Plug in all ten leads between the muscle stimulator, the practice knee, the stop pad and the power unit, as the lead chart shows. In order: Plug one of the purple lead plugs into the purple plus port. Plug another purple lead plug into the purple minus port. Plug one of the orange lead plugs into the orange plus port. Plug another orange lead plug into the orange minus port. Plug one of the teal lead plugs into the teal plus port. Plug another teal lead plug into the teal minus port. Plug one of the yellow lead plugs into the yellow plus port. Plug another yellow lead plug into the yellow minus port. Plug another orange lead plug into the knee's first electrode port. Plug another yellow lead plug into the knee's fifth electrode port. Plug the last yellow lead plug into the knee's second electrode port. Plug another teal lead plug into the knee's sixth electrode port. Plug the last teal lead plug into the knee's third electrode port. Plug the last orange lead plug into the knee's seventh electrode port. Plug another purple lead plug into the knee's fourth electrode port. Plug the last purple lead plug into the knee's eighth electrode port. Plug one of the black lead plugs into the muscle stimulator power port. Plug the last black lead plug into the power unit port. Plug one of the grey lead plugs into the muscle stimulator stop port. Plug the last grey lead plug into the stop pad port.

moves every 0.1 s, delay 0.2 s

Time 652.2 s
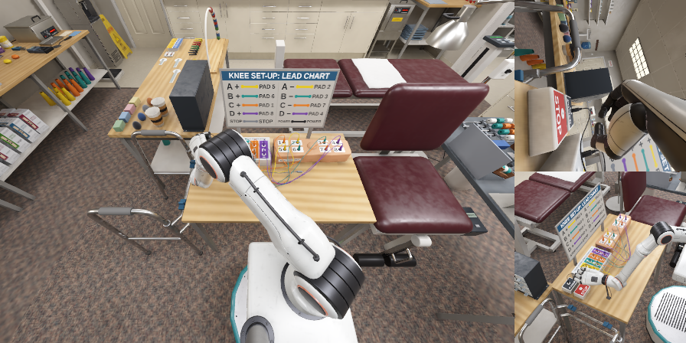C554 R435686431532549581436448557002t524549655i526584657m508561605r486557594l470555585e481582320 E500554

R508498489501513512500
R509497489501513512500
R509498489501514512500
R508498489501514512500
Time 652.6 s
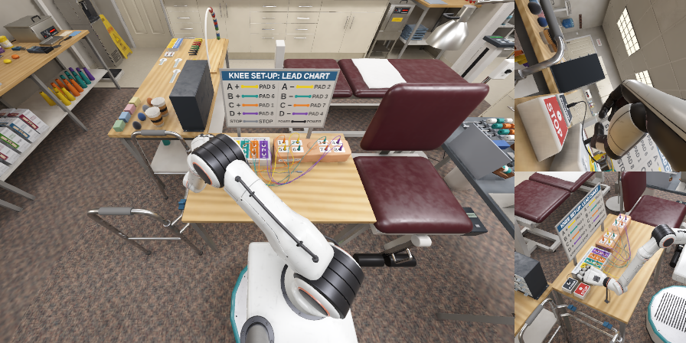C554 R439686427537555575459437567002t524549655i525584657m508561605r486557594l470555585e477583316 E500554

R509498489500514512500
R508498490500513512500
R508498491501512511500i501500500
R507499492501510509500
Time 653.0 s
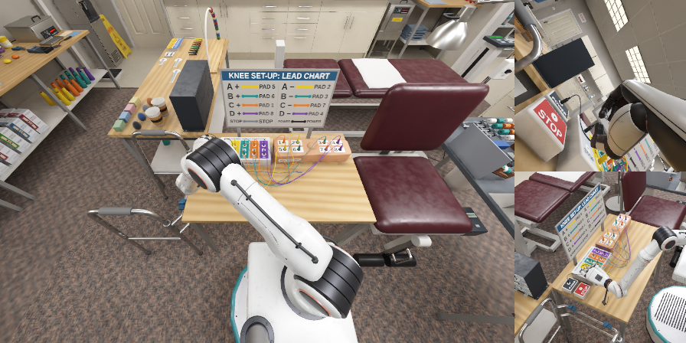C554 R442686422539562567486432572002t524549655i525584657m508561605r486557594l470555585e475583314 E500554

R506499493500508507500
R503498495500506504500
Ri499500500
R501499499500501500500
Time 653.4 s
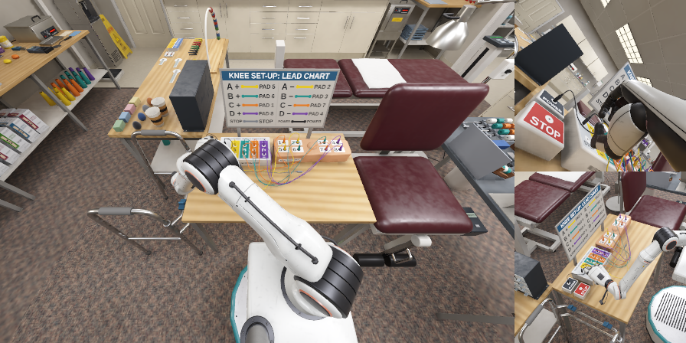C554 R445686419539567563505430572002t524549655i526584657m508561605r486557594l470555585e474583312 E500554

Ri499500499
hold
R502499498500501502500
R504499495500504504500
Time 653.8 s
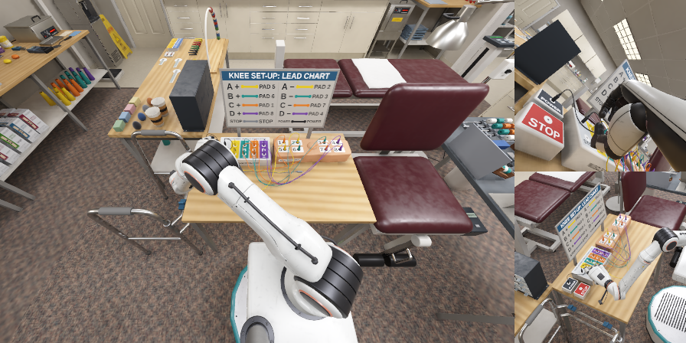C554 R445686418540568561509431571002t524549655i526584657m508561605r486557594l470555585e474584312 E500554

R506499493501507507500
R506499492501509510500
R508499491500511511500
R509499490500512511500
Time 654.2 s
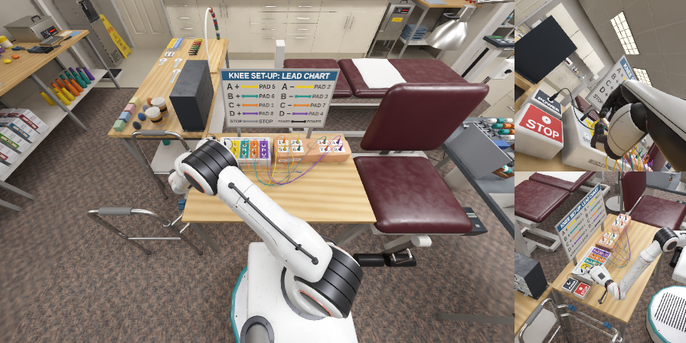C554 R447686416539570560517431570002t524549655i526584656m508561605r486557594l470555585e474583312 E500554

R509500490500513512500
R509500490500513512500
R509501490500513512500
R509501489500513512500i501500500
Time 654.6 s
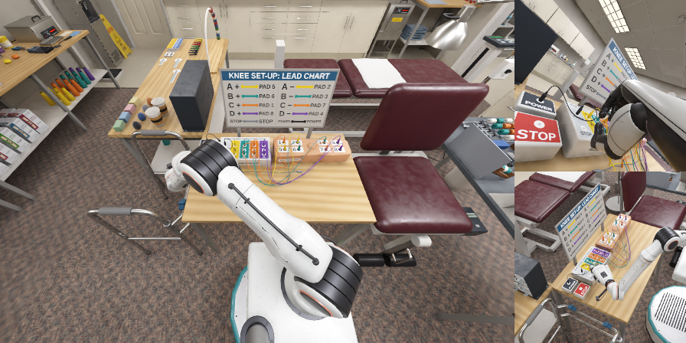C554 R450687412535577554541436565002t524549655i526584656m508561605r486557594l470555585e474582311 E500554

R509501490500512512500
R509501490501513513500
R509502490500513512500
R509502490500513512500i499500500
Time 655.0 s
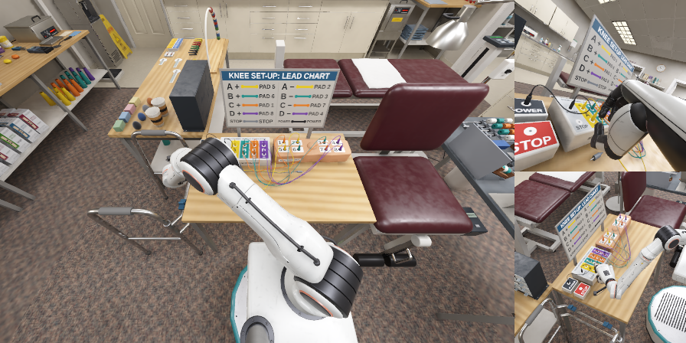C554 R453688408529582548564445555002t524549655i526584656m508562605r486557594l470555585e475580310 E500554

R509502490500512512500
R508503490500512512500
R508504490500512512500
R508504491500512512500
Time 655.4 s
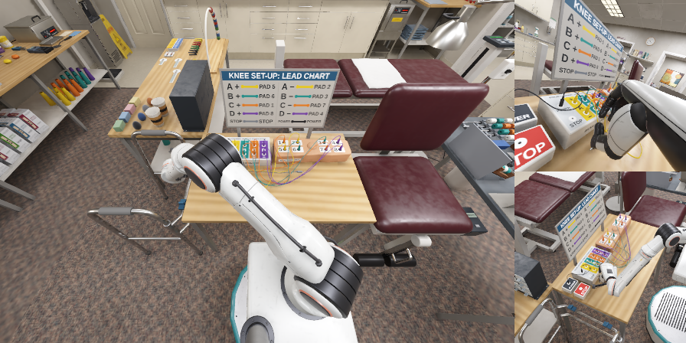C554 R456689403522587545582459540002t524549655i526584656m508562605r486557594l470555585e476577311 E500554

R508505492499512512500
R508506492499512512500
R507508492500512513500
R507511492500512513500
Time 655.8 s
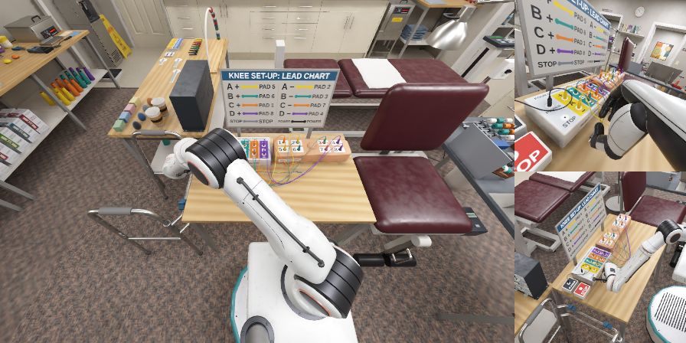C554 R459692399513590542594475524002t524549655i526584656m508562605r486557594l470555585e479574311 E500554

R507515493500512511500
R505518495500510509500
R503520496500506507500
R502518498
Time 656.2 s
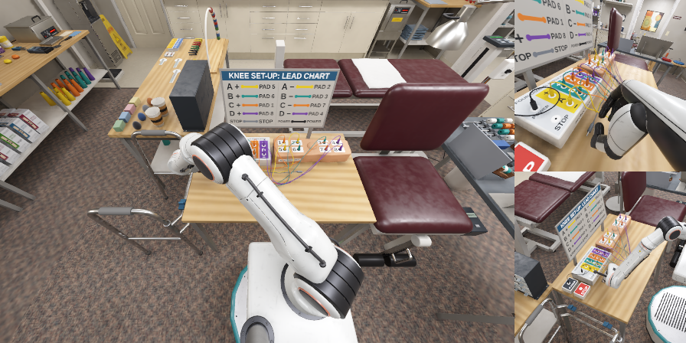C554 R461698396504591542600493505002t524549655i526584656m508562605r486557594l470555585e482572313 E500554

R501512499
R501504499499500500500
hold
hold
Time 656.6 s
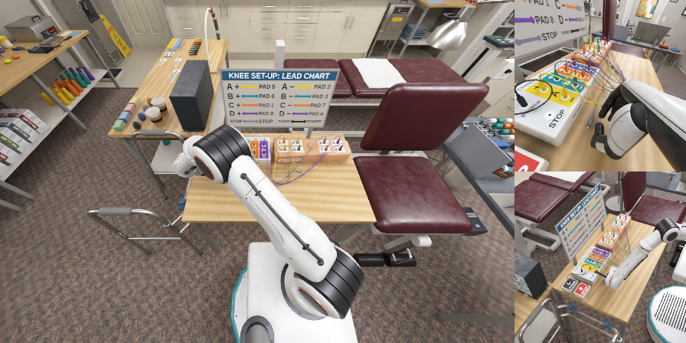C554 R461705395500591542600500500002t524549655i526584656m508562605r486557594l470555585e481575315 E500554

hold
hold
R504500508
R507502516
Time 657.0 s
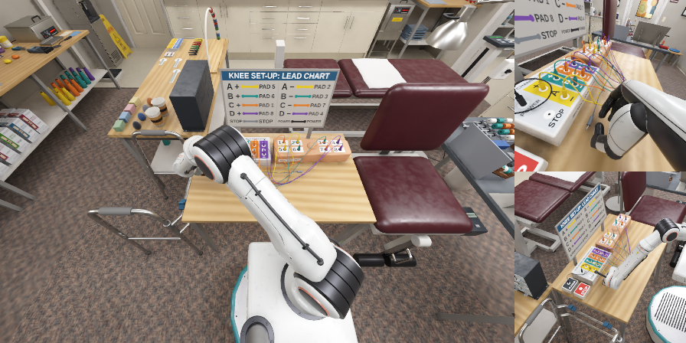C554 R461706395501591541600500500002t524549655i526584656m508562605r486557594l470555585e481575315 E500554

R509507521
R508510521501501501500
R506515516
R503517509
